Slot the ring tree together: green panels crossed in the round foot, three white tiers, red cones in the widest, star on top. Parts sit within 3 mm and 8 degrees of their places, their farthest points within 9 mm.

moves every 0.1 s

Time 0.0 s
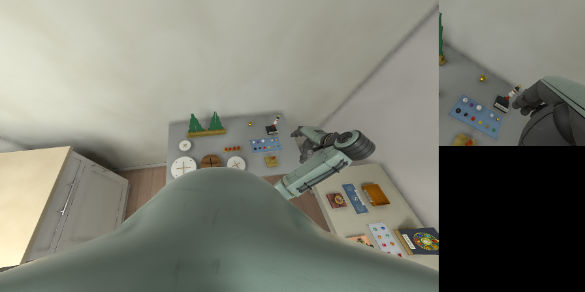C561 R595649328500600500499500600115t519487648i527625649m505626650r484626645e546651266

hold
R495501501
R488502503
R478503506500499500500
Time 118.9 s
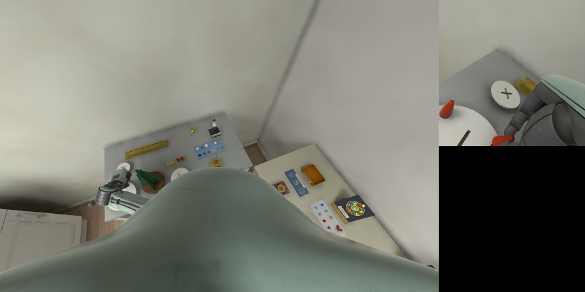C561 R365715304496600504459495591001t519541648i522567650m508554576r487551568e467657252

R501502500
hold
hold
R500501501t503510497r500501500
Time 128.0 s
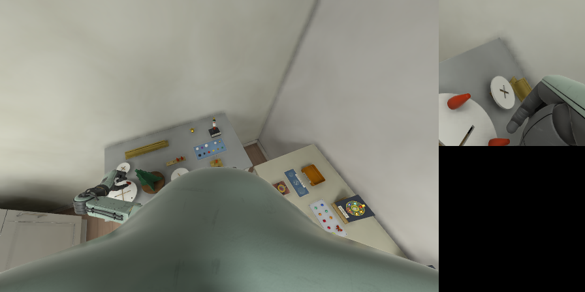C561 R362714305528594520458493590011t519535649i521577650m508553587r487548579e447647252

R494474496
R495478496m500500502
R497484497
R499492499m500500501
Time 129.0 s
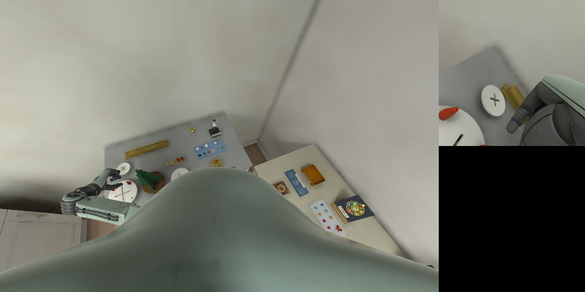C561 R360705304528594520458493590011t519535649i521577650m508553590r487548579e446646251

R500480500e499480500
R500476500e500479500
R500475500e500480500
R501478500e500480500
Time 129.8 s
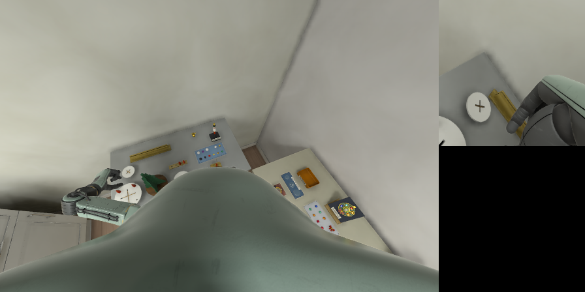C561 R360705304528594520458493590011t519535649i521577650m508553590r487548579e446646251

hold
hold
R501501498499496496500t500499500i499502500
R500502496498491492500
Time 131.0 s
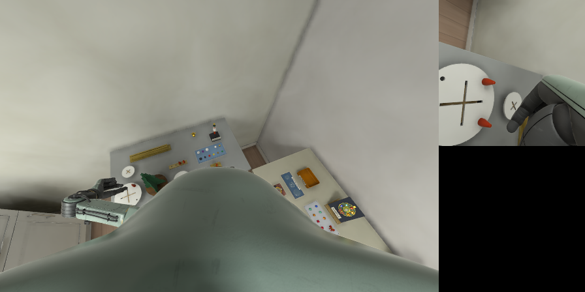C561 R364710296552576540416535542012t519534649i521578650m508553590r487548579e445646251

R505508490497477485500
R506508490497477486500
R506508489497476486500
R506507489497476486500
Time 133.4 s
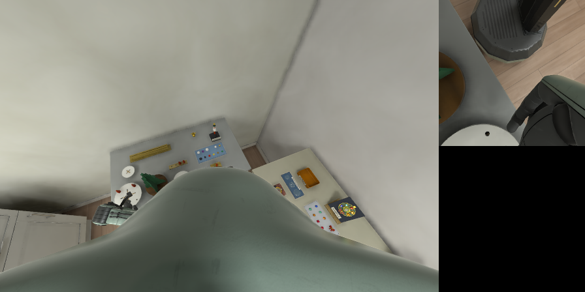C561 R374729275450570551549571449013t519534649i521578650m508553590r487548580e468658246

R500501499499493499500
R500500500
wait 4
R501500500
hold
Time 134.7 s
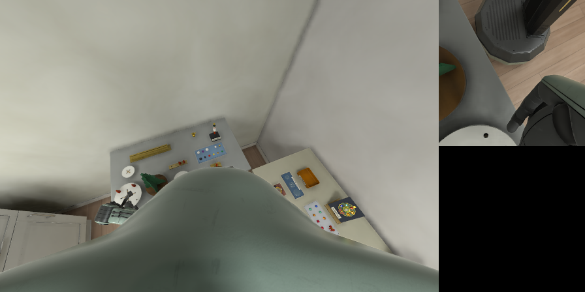C561 R374732275449571549551571451013t519534649i521578650m508553590r487548580e468658246

R497520503
R494514506
R491506509500500500500
R491501509
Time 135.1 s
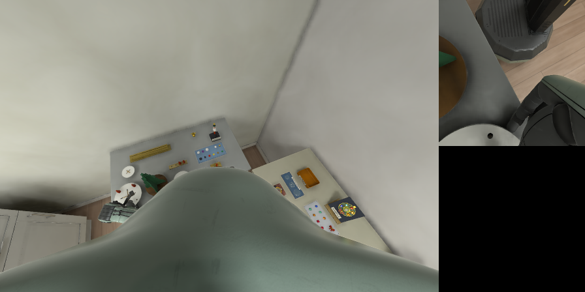C561 R372739278449571549551571451013t519534649i521578650m508553590r487548580e464656247

R492500508
R495499505
hold
hold
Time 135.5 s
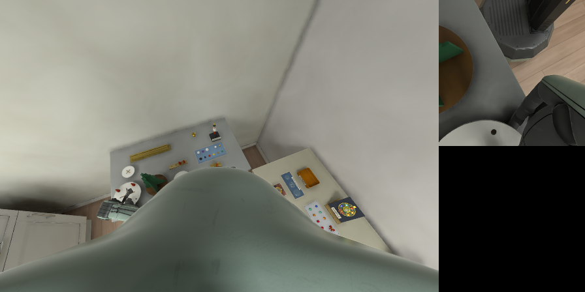C561 R369739280449571549551571451013t519534649i521578650m508553590r487548580e461655249

R500500500
Rt500503500i500498500
Rt500506500i500495500
hold
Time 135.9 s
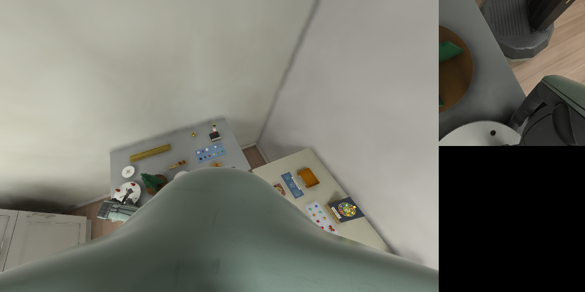C561 R369739280449571549551571451007t519538649i521575650m508553590r487548580e461655249

Rt500505500i500495500
Rt500505500i501495500
Rt500505500i501494500
Rt500503500i500498500
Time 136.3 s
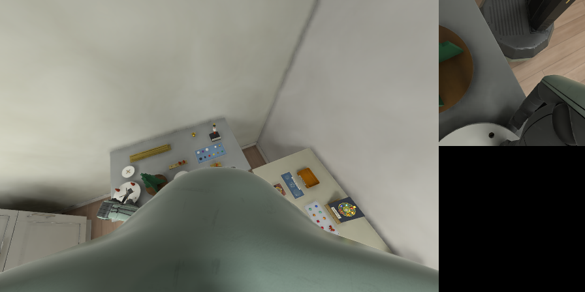C561 R369739280449571549551571451001t519542649i521571651m508553590r487548580e461655249

Rt501510497i501490497m500500498r500500499
Rt502520492i503480492m500500496r500500496
Rt503528488i505473488
R501500499501500500500i505475489m500500496r500500496
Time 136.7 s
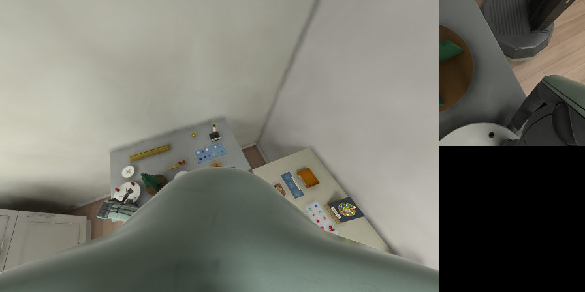C561 R369738280449570549550571451000t520544648i522567649m508553586r487548576e461655249

R502501499503500503500t503527489m500500496r500500497
R502501498506500507500m500500496r500500497
R503501497509501510500m500500496r500501497
R504500497511501512500
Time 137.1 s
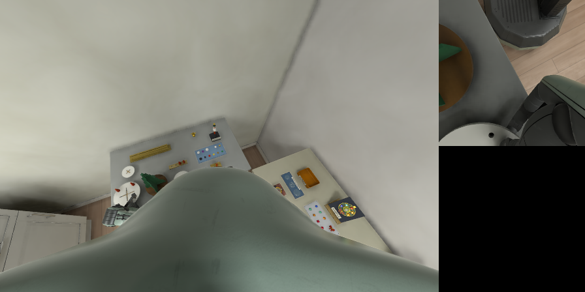C561 R369738279441558557541582459000t520544648i522565649m508553581r487549572e468658246

R504499497511501513500t503527489i504479491m500500496r500501497
R502497498510501514500
R502496498510501515500t504528488m500500497r500501497
R502496498509501515500
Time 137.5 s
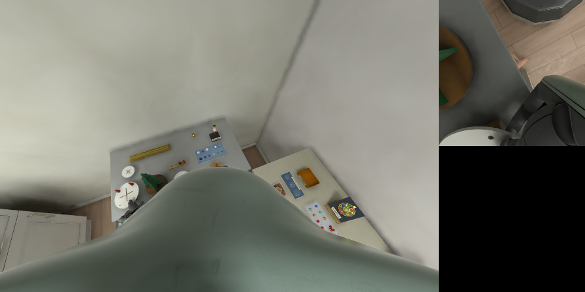C561 R370736279433534566521594472000t519545648i523563648m508553577r487550568e479661242

R502493498509501515500m500501498r500502498
R502489498508501515500
R502489498506500512500
R501491499505500509500
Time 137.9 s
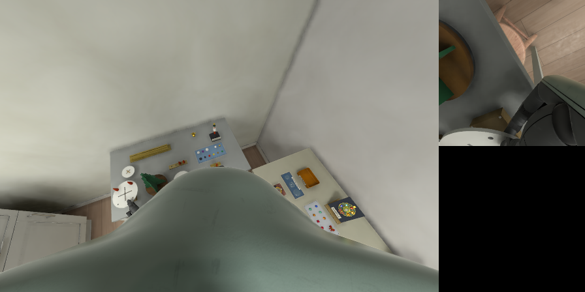C561 R371731279429514569502598482000t519545648i523562648m508554576r487552567e487663241

R500495500
R500498500
Rt505529488i503483493
hold
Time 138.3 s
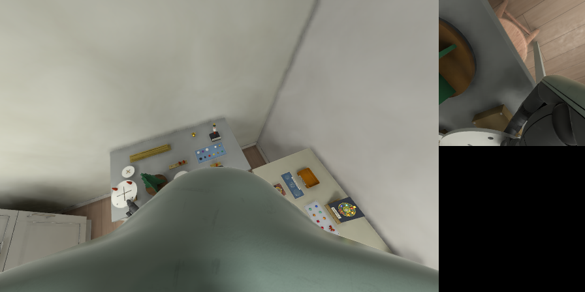C561 R371730278428511569500599484000t519545648i523562648m508554576r487552567e489663241

hold
hold
hold
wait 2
R502493501
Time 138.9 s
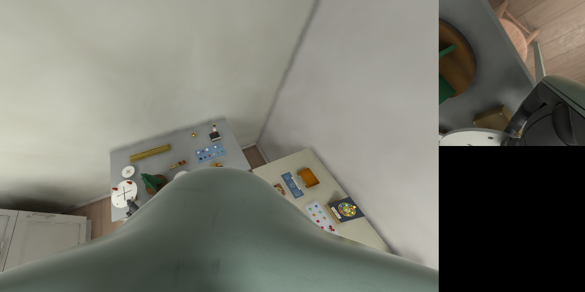C561 R371730279428511569500599484000t519545648i523563648m508554576r487552567e489663241

R505484502499500499500t506528488
R510474503499500498500
R513466504498501497500
R514459505498501497500
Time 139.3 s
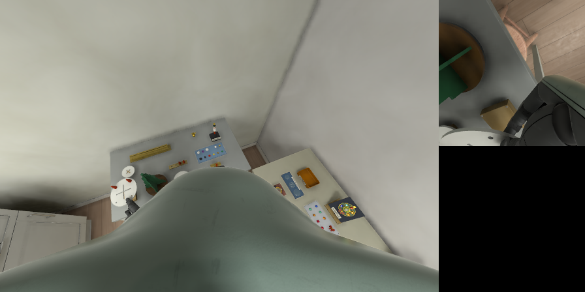C561 R374721279429514569502598482000t519545648i523563648m508554576r487552567e495664241

R515453506498501497500
R516452507498501496500
R516451507498501496500
R517451507498501496500t507529488i503483493
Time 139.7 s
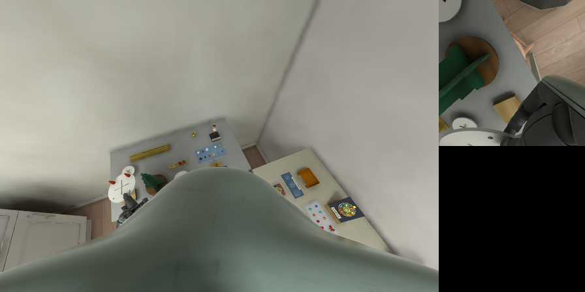C561 R382699282430522568509597477000t519545648i523563648m508554576r487552567e501664241

R517451507498502496500
R520453509497502495500
R524457510497502494500t506527488i499481491
R531466514495502492500
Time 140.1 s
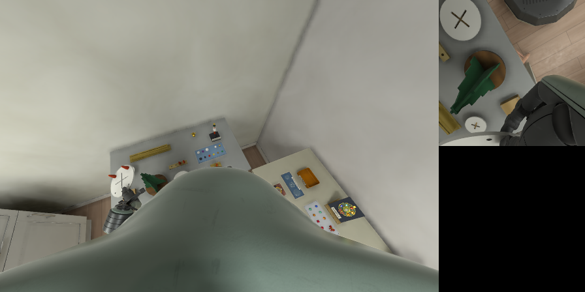C561 R391679285433531567516595472000t521547648i528564649m508554575r487552567e500664241

R537476517493502489500i498480490
R536485517494503489500
R531492514495503491500
R522498510496502493500t508527488i502481492
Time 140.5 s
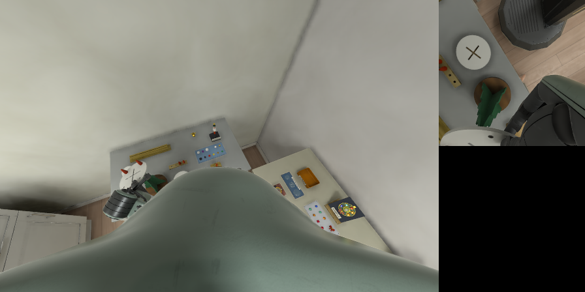C561 R407672291440547565529588462000t519547648i523564649m508554575r487552567e497664242

R513501507497502495500
R506502504499501497500
hold
hold
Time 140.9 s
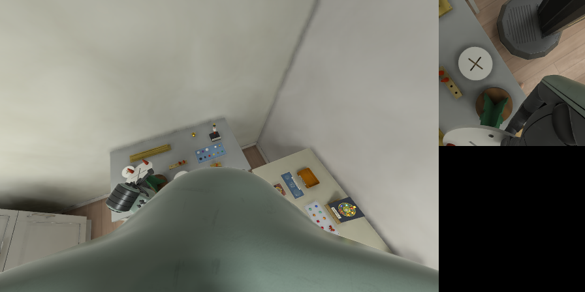C561 R410673293443552564533585460000t519547648i522564649m508554575r487552567e497664243

R500499500500501500500
hold
R500500500
hold
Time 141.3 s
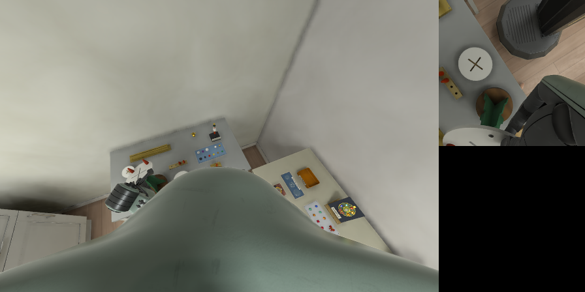C561 R410673293444552564533585459000t519547648i522564649m508554575r487552567e496664243

hold
R498504503502499498500
R495509505503498496500t509527488i503481492
R494510506503498496500
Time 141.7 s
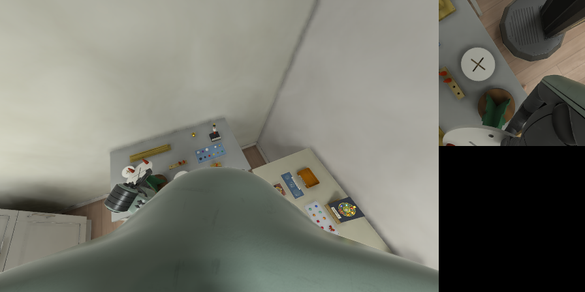C561 R409675295444552564536585462000t519547648i522564649m508554575r487552567e495664243

R495510506503499496500
R497508503
R500505500
R502503499
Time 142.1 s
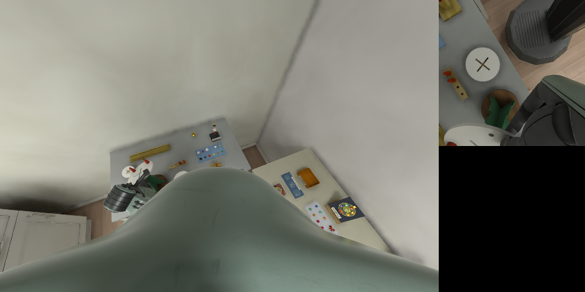C561 R408678296446553565539585464000t520547648i522564649m508554575r487552567e495664243

R504501498
R504500498
R504501498501499501500
R505505498503500507500
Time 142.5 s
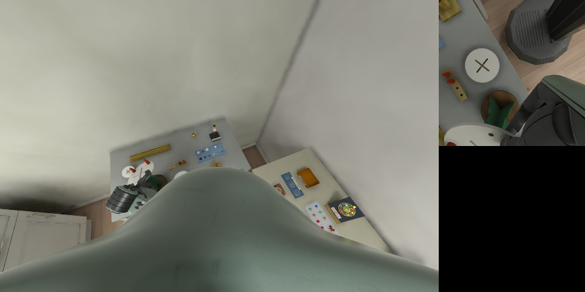C561 R409679296445552565539585465000t520547648i522565649m508554575r487552567e497664243

R507510497506500513500
R508512496507500515500
R507512497507500516500
R505512498507500515500
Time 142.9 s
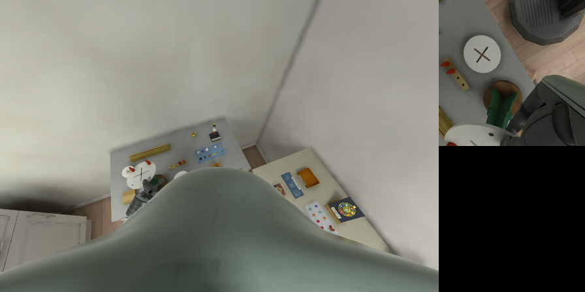C561 R411683295437533570520594473000t520547648i522565649m508554575r487552567e515663237

R503512498506499514500
R502512498506499514500
R502512499506500513500
R500512500505500512500
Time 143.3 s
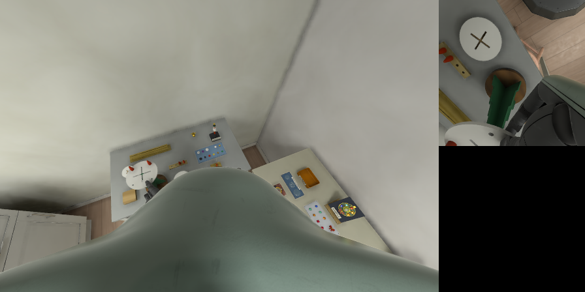C561 R412687294432516572503598481000t520547648i522565649m508554575r487552567e530660234

R499511501504499510500
R499509500503499506500
R499506500
hold
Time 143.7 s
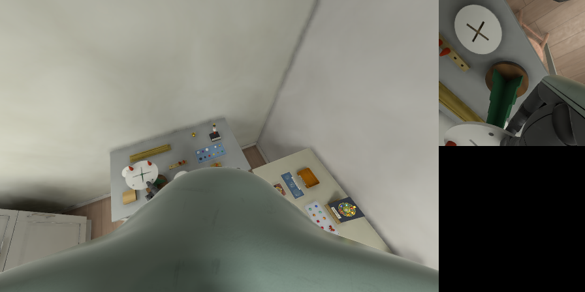C561 R412691295431504572491599486000t520547648i522565649m508554575r487552567e534659233

R500501500
R500500500
hold
Rt507521491i503486494
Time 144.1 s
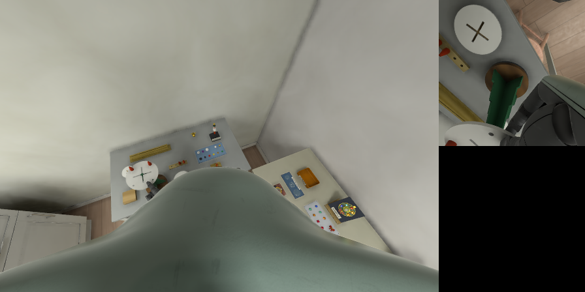C561 R412691295430504572491599486000t520547648i522565649m508554575r487552567e534659233

Rt503507498i501495499
Rt500499500i499500500
Ri499501500
hold
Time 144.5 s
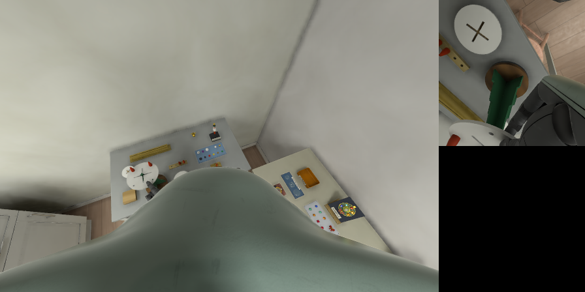C561 R412691295430504572491599486000t520544648i522566649m508554575r487552567e534659233

Rt500500499i500501500
Rt500498500i500503500
Rt500494500i499506500m500498503r500499504
Ri499507500m500499505r500497507
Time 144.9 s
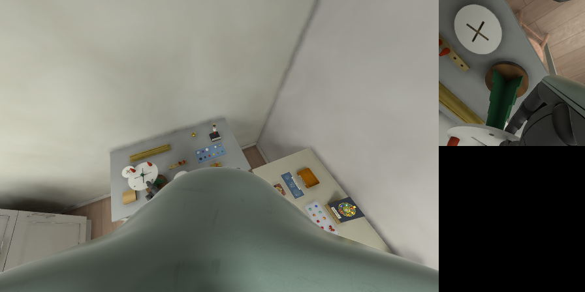C561 R412691295430504572491599486000t520542648i522569649m508553576r487551568e534659233

Rm500499509r500497508
R500501500i500502500m500500508r500498507
R500505500498500497500i500500501r500500505
R500511500497500494500m500500503r500500503
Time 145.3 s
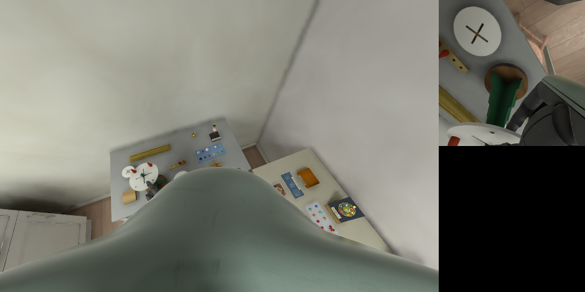C561 R412693295431507572494599484006t520539648i521575650m508552586r487548578e533659233

R499518501495500491500m500500503r500500502
R498524502493499489500
R498528502492499487500m500500502
R498529502492499486500
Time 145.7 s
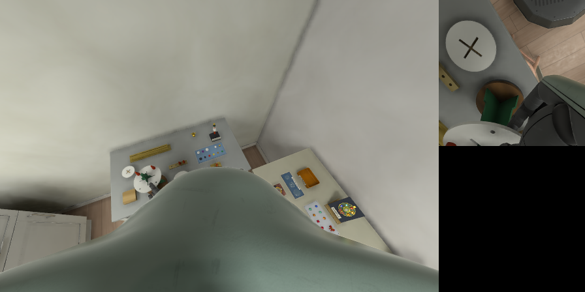C561 R411705295433526569511596475006t520538648i521574651m508552589r487548580e526661234

R498529502492499486500
R498529502492499486500
R498529502492500487500
R497527501493500488500
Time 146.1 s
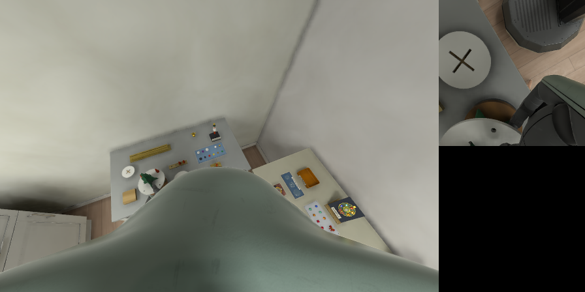C561 R411717296438545565528589465006t520538648i521574651m508552589r487548580e514663237

R498524501494499490500
R499519501495500493500
R500515501496500496500
R500511501497500498500
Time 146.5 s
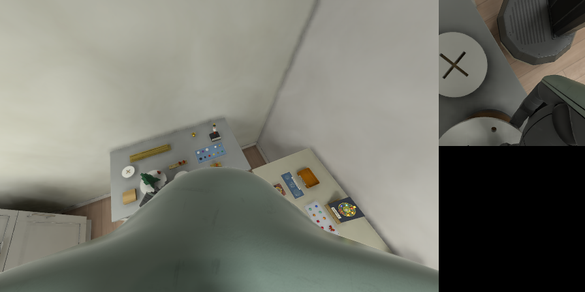C561 R410727296444557560539582459006t520538648i521574651m508552589r487548580e507664239

R500506501
hold
R500500499
hold
